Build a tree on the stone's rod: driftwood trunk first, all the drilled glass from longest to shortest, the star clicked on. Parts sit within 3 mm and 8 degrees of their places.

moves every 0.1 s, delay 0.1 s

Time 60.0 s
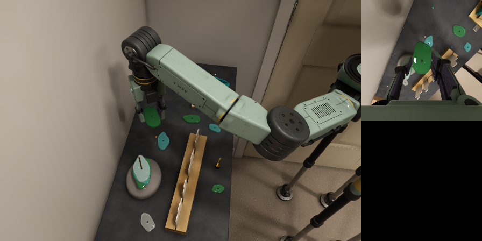C553 R476668373500600501594499534044e554632336

R479500473499506501500
R485500482499504501500
R490499489499503501500
R495500495
hold
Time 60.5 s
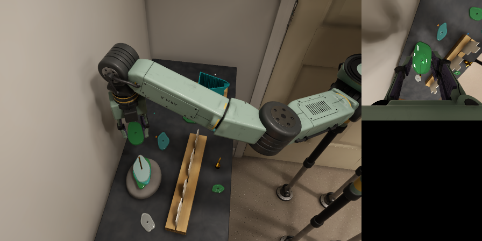C553 R468669362500600500597500526044e551633339

hold
hold
R502500494
R504501486
R507502476
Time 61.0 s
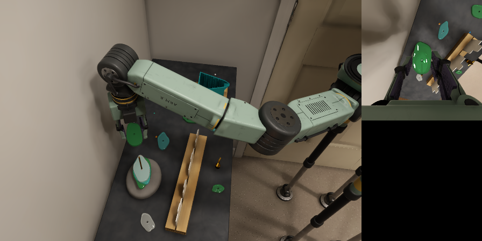C553 R468669360499600500597501526044e553633337

R508502470
R508503470
R506504476
R504506487500500499500
R501509496
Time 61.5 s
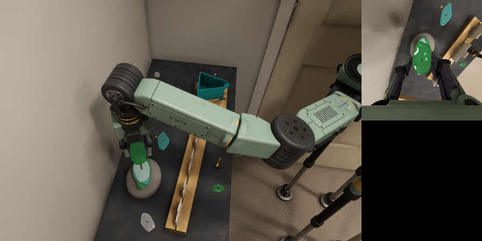C553 R472671347499600500597501526044e557634330

R500509499
R500508500
hold
hold
hold
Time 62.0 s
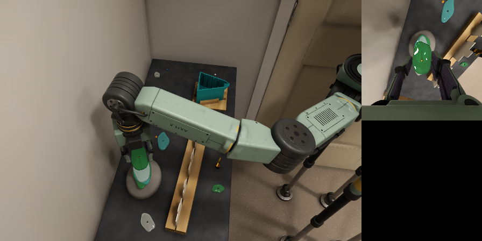C553 R472674346500600500597500526044e558636329

R500508500
R500518500
R500528500
R500532500
R500527500
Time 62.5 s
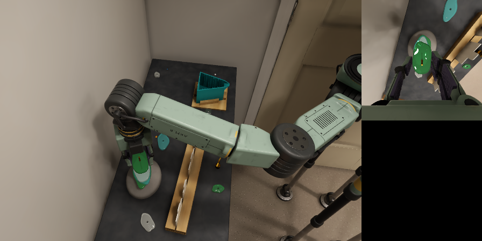C553 R472683346500600500597500526044e558641326

R500518500500500500517
R500508500
hold
hold
hold
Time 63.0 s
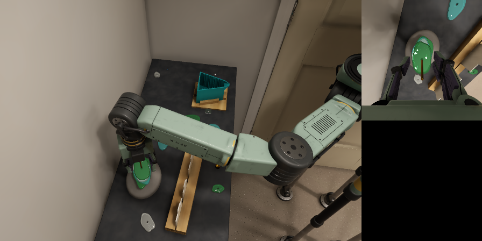C553 R472690346500600500597500526061e558643325

hold
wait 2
R500494500500500501500
R501488503500500502497
R506487513500500506500
R512492523500500511500
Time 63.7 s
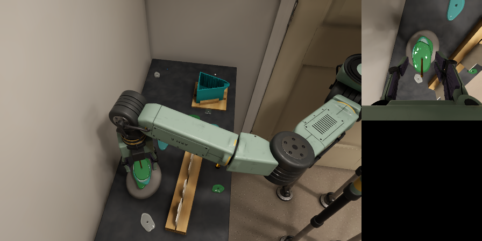C553 R472686347498600500596502526058e560641324

R516502530499501515500
R517510534500501517500
R519515538500501518500
R518515536500501518500e520514482
R518516537500502518500
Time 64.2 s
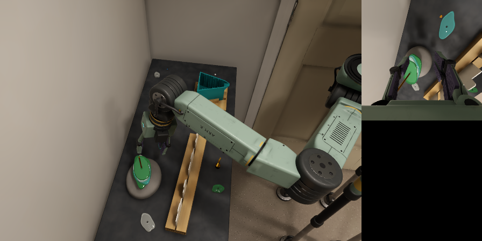C553 R480689363472596498593528525058e571643314

R517514535501501517500
R515512530501501514500
R512509524500501511500
R509507517500501508500
R506505512500501506500
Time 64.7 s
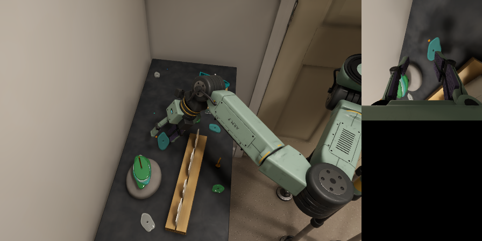C553 R489696381445583499581554523058e577649309

R503502506
hold
hold
R500500499
hold
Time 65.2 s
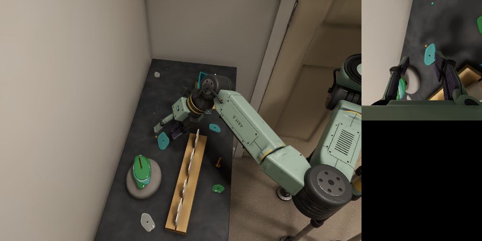C553 R490697383441581499579557522058e577650309

hold
hold
R499501499
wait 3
R500502500500500497500
R499504500500500493500
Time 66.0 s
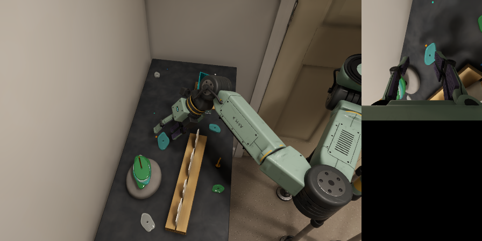C553 R490697383442581499579557522058e576650309

R497506500500501488500
R497508500500502483500
R497510501500502481500
R496510501499502481500
R496510500499503481500
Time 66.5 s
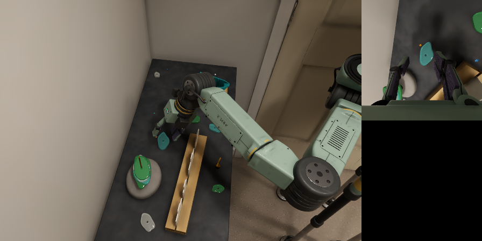C553 R488701383466594500592534520058e567648316

R497509500500502481500
R497509500500502483500
R497510500499502485500
R498512500499501489500
R499512500499500494472
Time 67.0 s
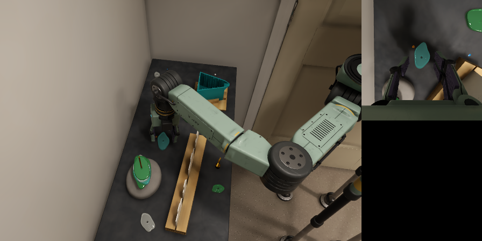C553 R486706382497600500599503516058e557650325

R500509500500500498500
R500505500
R500502500
hold
hold
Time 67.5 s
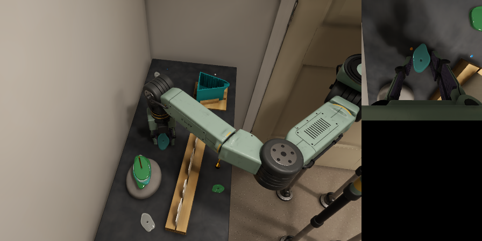C553 R486710383500600500599500516040e557651326

hold
hold
hold
R500500501
hold
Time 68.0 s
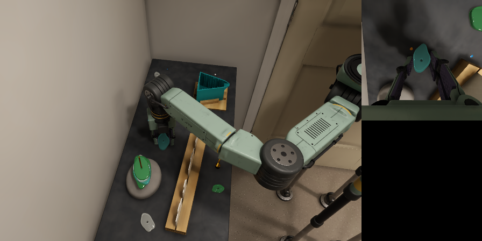C553 R486710383500600500599500516039e557651326

hold
hold
R500493500500500500506
R500485498500499500500
R499473492500495500500
R498464486500491500500
